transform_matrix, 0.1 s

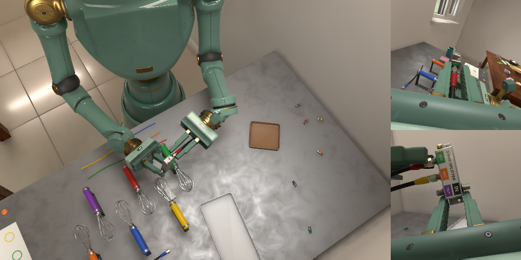R 530 14 230, 72 63 30, 60 -78 18, 25. L 507 57 297, 58 -82 -3, -81 -57 14, 17. Base. Camera 896 43 1337, -40 7 -92, 19 98 0
right matrix: -0.343 0.602 0.720 0.530 -0.055 -0.779 0.625 0.014 0.938 0.175 0.300 0.230; gripper: 0.025
left matrix: 0.132 -0.807 0.575 0.507 0.060 -0.573 -0.817 0.057 0.989 0.143 -0.027 0.297; gripper: 0.017
base: 0.000 0.000 0.000

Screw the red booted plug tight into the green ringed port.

right matrix: -0.344 0.602 0.720 0.530 -0.056 -0.779 0.625 0.014 0.937 0.174 0.302 0.230; gripper: 0.000
left matrix: 0.522 -0.699 0.490 0.510 0.306 -0.383 -0.872 0.058 0.796 0.605 0.014 0.296
